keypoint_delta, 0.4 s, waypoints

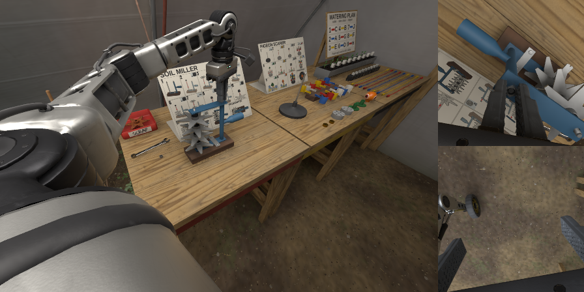R 489 207 -368, 0 100 0, 74 0 -68, 110. L 11 273 547, 0 100 0, -56 0 -83, 12. Base. Head 43 43. Camera 1298, 0 68 73, 100 0 0

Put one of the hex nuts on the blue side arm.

R500500500 L500501499499500526503500474 B500500500 E500500
